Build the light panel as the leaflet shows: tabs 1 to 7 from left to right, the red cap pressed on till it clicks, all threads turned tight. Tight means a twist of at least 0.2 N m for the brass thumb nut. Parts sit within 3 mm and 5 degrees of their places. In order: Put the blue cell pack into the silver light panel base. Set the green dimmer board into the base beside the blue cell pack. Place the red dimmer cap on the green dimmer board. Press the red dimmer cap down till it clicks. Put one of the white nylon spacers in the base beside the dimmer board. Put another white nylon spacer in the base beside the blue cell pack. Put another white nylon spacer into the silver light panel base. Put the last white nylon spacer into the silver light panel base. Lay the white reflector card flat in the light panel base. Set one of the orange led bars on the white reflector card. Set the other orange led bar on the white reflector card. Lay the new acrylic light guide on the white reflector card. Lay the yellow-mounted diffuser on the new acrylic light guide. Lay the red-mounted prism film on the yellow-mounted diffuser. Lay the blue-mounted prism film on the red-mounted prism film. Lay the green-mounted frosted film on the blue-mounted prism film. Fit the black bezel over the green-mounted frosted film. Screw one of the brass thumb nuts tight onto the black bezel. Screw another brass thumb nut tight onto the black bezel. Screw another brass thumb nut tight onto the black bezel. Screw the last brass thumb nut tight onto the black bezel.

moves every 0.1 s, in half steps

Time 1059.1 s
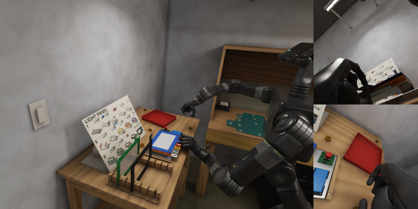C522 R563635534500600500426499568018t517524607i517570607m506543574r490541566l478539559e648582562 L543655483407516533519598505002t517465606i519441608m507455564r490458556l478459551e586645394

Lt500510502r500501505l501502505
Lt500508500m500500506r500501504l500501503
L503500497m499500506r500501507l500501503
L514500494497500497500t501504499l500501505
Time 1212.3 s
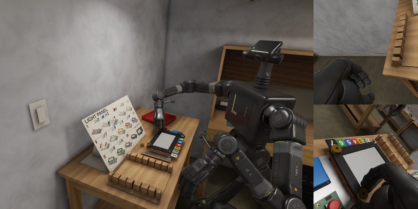C522 R515650512500600500512500401026t516526624i524567625m507566625r490540566l478539559e570592581 L537634372500600500593500537018t515470625i521437625m504436626r487436621l473435609e616634354

Rt500505499i500499500m500498499
Rt501512497i499496499m499496498r500500498l501500498
Rt502521492i498493497m499493496r500500497
Rt502525491i498489497m499490496l501500497
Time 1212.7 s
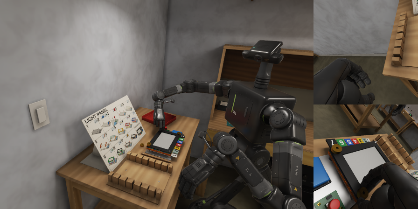C522 R515650513500600500512500401018t515530624i523564625m506562624r490540564l479540558e570592581 L537634372500600500593500537018t515470625i521437625m504436626r487436621l473435609e616634355

R503496497500508500500i499490496r500500497
R503496497500524500500t502524491i499488496m500490496r500500497l500500498
R503496497499536502500t503524491r500500497l500500498
R503496497499542502500r500500497l500500498e527486524
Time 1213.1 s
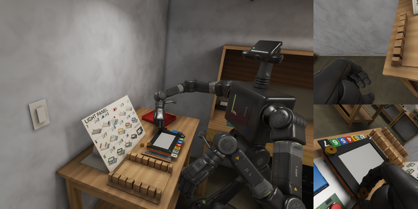C522 R515651513500600500495500400016t514531624i524563624m506561624r490540561l479540555e573592583 L537634372500600500593500537018t515470625i521437625m504436626r487436621l473435609e616634355

R503496497500542500500l500501498
R503496497500542500500r500501497l500501498
R503496497500542500500
R503496497500542500500t505525491l500501498
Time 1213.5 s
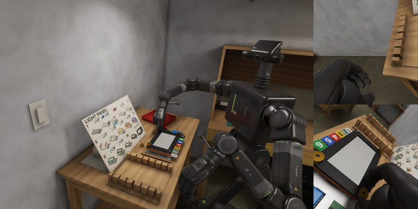C522 R515651513500600500468500405016t514531624i524563624m506561624r490541558l478541553e577590587 L537634372500600500593500537018t515470625i521437625m504436626r487436621l473435609e617634355

R503496497500542500500r500501499
R503496497500542500500
R503496497499542502500
R505496497499542502500t506525491r499501499
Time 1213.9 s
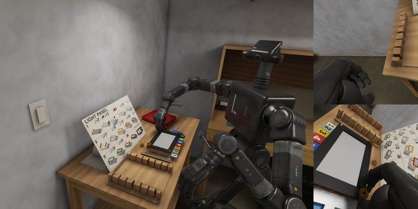C522 R516651513500600500443500418016t514531624i524563624m506561624r490542557l478541551e580588589 L537634372500600500593500537018t515470625i521437625m504436626r487436621l473435609e617634355

R505496497500542500500
R504496495500542500500
R504496495500542500500e498496499
R504496495500542500500
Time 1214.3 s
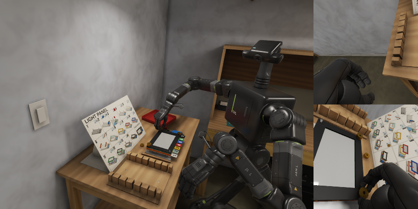C522 R516651513500600500423500437016t514531624i524563625m506562624r490542556l478541551e581588590 L537634372500600500593500537018t515470625i521437625m504436626r487436621l473435609e617634355

R504496495500542500500
R504496495500542500500
R504498495500546500500
R504496495500554500500
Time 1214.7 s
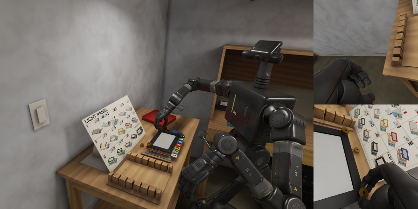C522 R516651513500600500407500462016t514532624i524563625m506562624r490542556l478541551e580589589 L537634372500600500593500537018t515470625i521437625m504436626r487436621l473435609e616634355

R504496495499560502500
R504496493499562502500
R504496493500564500500t507524491i498488496r500501499
R502496492500564500500
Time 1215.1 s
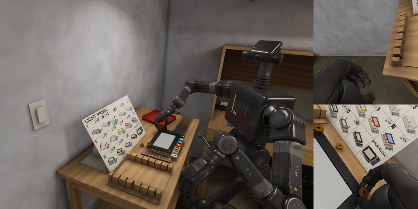C522 R516651513500600500400500498016t514532624i524564625m506562624r490542556l478541551e575593585 L537634372500600500593500537018t515470625i521437625m504436626r487436621l473435609e616634355

R502496492500562500500e457518459
R502496492500562500500t506523491e456516457
R502496492500548500500t503511496i499494498m500495498e465512463
R502496492500528500500t499500500i500499500m500499500
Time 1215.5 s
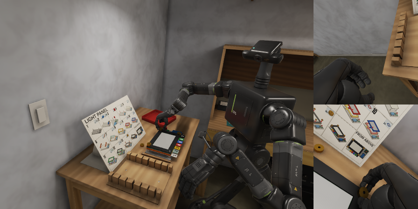C522 R516651513500600500408500538017t514531624i524564625m506563624r490543556l478541551e568596578 L537634372500600500593500537018t515470625i521437625m504436626r487436621l473435609e616634355

R502496494t500499500i500501500m500501500
R502496494500500500500t501498500i500502500m500501500
R503498497500468500500t501498500i500502500m500502500
R502498499500424500500t501497500i500503500m500502500
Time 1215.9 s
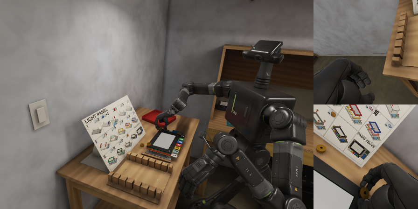C522 R516650512500600500404500528023t514529624i524567625m506566625r490543556l478541551e568596578 L537634372500600500593500537018t515470625i521437625m504436626r487436621l473435609e617634354

R502498501500394500500t501495500i500504500m500504499r500499502l500499503
R501498502500386500500i500502500m501504499r500498506e559456556
R501498502500392500500m501503500r500499505l501497504
R499496504499406502500m500501501r500499503l501499504
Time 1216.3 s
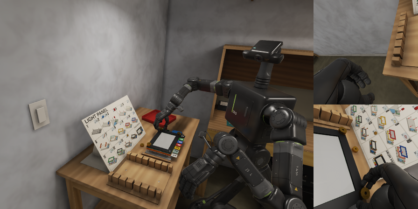C522 R516651512501600501410501457031t515525624i524569625m507571625r490541561l478539555e579589588 L538634372500600500593500537018t515470625i521437625m504436626r487436621l473435609e617634354

R498496501499416502500r500498504
R498498501500422500500l500501503
R498498501498422499500m500499500r500499503l500500502
R498498501498422499500
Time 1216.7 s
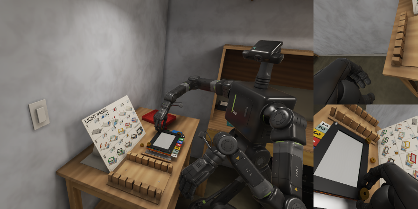C522 R516650513501600500444501417031t515524624i524569625m506570625r490539565l478539558e580587589 L537634372500600500593500537018t515470625i521437625m504436626r487436621l473435609e617634354

R498498499499420502500i499499500m500498500r500501502l501499501
R501498498499408502500t500506500i499493500m500493500
R501498498500396500500i500495500m500495500
R501496498498416499500t500507499i500497499m500497499r500500499
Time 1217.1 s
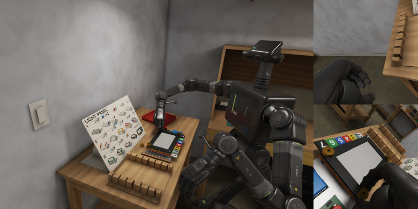C522 R515650513500600500501500400021t515528624i524565625m506565625r490540566l479539559e573590584 L538634372500600500593500537018t515470625i521437625m504436626r487436621l473435609e616634355

R501496496498456499500t500498500i500498500m501500500r500501500
Ri500497500
R502498499m500501501
Rt499499500i500496500
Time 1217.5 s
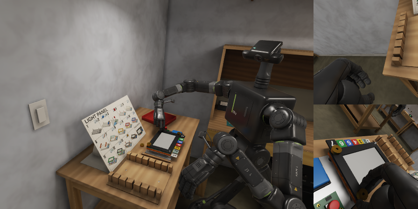C522 R516650512500600499512499401023t516526624i524562625m507565625r490541566l479539559e570591581 L537634372500600500593500537018t515470625i521437625m504436626r487436621l473435609e616634355

Rt500509498i499498499m499496498r500500499l500501499
Rt500513497i499496498m500493497r500500497l500500497
Rl501500497
R500500500i499495499m500496499r500500497l501500497
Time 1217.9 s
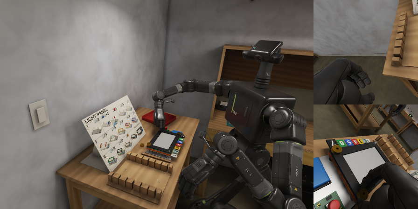C522 R516650513500600500512500401019t516529624i523562625m506562624r490541564l479539557e570591581 L537634372500600500593500537018t515470625i521437625m504436626r487436621l473435609e616634354

Rt500513497i499493499m499495499r500500497l501501497
Rt501515496i499492498m499493498
Rt501518495i499491497m500492497r500500497l500500498
Rt501521493i498490496m500491496l500500498
R500500500500504500500t501524492i498489496m500490496r500501497
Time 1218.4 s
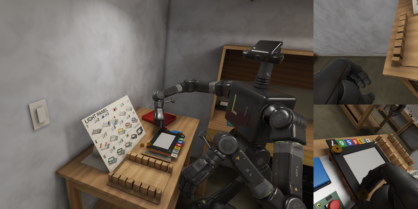C522 R516650513500600500512499401017t516529624i524561625m506562624r490540560l479540553e570591581 L538634372500600500593500537018t515470625i521437625m504436626r487436621l473435609e616634354

R502498501500518500500l500501498
R502498501500532500500t501525491i498487495m499489495r500501498
R500500500500540500500t502524492i498488496r499501498
R500500500500542500500t502517495i499491497m499491497l500501499
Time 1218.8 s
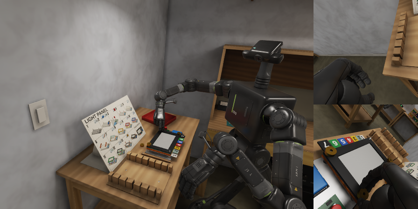C522 R516650513500600500495500400017t515530624i523561625m506562624r490542557l479541551e573590584 L538634372500600500593500537018t515470625i521437625m504436626r487436621l473435609e616634354

R500498500500542500500t502518495
R502500501500542500500t503521493i498490497m500490496r500501499
R502500501500542500500t503517495i498492498m500491497
R502500501502542501500t503518494i498492497m500491496
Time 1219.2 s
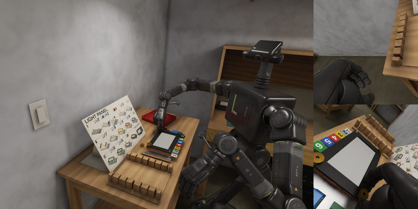C522 R516650513500600500471500404017t514530624i524560625m506562625r490543556l478541551e577589587 L538634372500600500593500537018t515470625i521437625m504436626r487436621l473435609e616634354

R502500501502542501500t504521493i498490496m500489495
R502500501500542500500t505523492i498489496m500488495
R502500501498542499500t505525491i498488496m500487494
R502500501500542500500t506525491
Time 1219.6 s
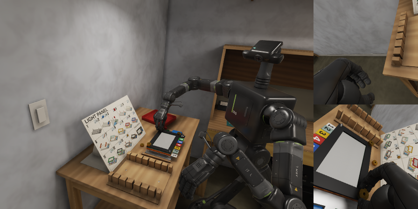C522 R516650512500600500442500418017t513530624i524560625m506562625r490543556l478541551e580588589 L537634372500600500593500537018t515470625i521437625m504436626r487436621l473435609e616634354

R502500501500542500500
R502500501500542500500m499486494
R502500501500542500500e500498500
R504500501500542500500
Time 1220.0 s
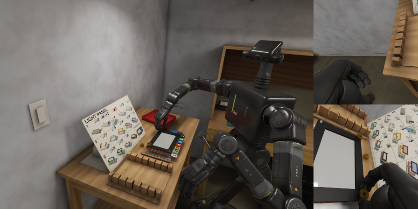C522 R516650512499600500422500437016t512530624i524560625m506563625r490543556l478541551e581588590 L537634372500600500593500537018t515470625i521437625m504436626r487436621l473435609e617634355

R502500501501542498500t509524491
R502500501501540498500
R502500501500534500500
R502500501500528500500t511524491m499485493
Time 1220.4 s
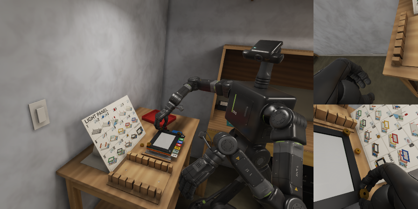C522 R516650512500600500409500459016t512531623i524560625m506563625r490543556l478541551e580589589 L537634372500600500593500537018t515470625i521437625m504436626r487436621l473435609e617633355

R504500501500524500500
R502498501500522500500
R502498501500520500500
R502498501500522500500
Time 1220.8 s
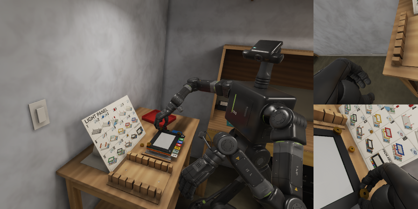C522 R516650512499600500404499472016t513531623i524560625m505563625r490543556l478541551e579591588 L537634372500600500593500537018t515470625i521437625m504436626r487436621l473435609e617633355

R502498501500522500500
R502498501500522500500t511524491i497488495
R502498501501522498500
R502498501501522498500
